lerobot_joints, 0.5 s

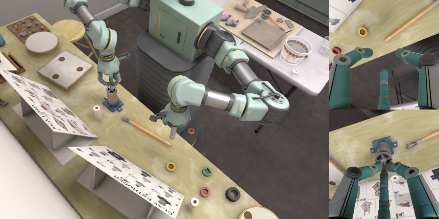R joints 114 21 -109 114 -98 86 -163, 416 -53 172, 0 0 -100, 71 71 0, 9, tips 0 -13 146, 10 6 146, -11 6 146. L joints 109 62 -98 122 -115 114 -63, 400 300 194, 0 0 -100, 8 -100 0, 52, tips 0 34 147, 29 -17 147, -30 -17 147. Torso joints 367. Base. Camera 807 523 989, -46 -32 -83, -68 73 10
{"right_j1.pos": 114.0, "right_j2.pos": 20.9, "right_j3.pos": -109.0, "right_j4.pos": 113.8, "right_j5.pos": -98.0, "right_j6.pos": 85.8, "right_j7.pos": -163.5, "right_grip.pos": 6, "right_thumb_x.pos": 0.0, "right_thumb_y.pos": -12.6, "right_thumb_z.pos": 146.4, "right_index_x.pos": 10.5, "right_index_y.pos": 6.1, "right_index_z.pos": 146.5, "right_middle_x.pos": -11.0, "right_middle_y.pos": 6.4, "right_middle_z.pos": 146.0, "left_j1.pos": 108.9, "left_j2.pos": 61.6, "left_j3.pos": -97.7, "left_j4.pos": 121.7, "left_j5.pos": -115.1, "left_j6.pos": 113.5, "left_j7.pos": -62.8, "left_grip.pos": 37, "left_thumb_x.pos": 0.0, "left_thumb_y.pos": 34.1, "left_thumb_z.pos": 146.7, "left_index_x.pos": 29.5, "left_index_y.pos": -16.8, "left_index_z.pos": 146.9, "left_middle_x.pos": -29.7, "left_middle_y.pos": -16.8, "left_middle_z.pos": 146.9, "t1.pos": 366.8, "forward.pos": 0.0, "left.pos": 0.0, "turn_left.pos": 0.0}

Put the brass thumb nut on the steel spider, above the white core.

{"right_j1.pos": 113.7, "right_j2.pos": 21.2, "right_j3.pos": -109.3, "right_j4.pos": 114.1, "right_j5.pos": -98.4, "right_j6.pos": 85.5, "right_j7.pos": -163.2, "right_grip.pos": 0, "right_thumb_x.pos": 0.0, "right_thumb_y.pos": -4.5, "right_thumb_z.pos": 142.1, "right_index_x.pos": 0.7, "right_index_y.pos": -0.1, "right_index_z.pos": 140.8, "right_middle_x.pos": -2.6, "right_middle_y.pos": 1.7, "right_middle_z.pos": 141.2, "left_j1.pos": 108.9, "left_j2.pos": 61.6, "left_j3.pos": -97.7, "left_j4.pos": 121.7, "left_j5.pos": -115.1, "left_j6.pos": 113.5, "left_j7.pos": -62.8, "left_grip.pos": 37, "left_thumb_x.pos": 0.0, "left_thumb_y.pos": 33.5, "left_thumb_z.pos": 146.6, "left_index_x.pos": 29.6, "left_index_y.pos": -16.8, "left_index_z.pos": 146.8, "left_middle_x.pos": -29.9, "left_middle_y.pos": -16.7, "left_middle_z.pos": 146.9, "t1.pos": 366.8, "forward.pos": 0.0, "left.pos": 0.0, "turn_left.pos": 0.0}
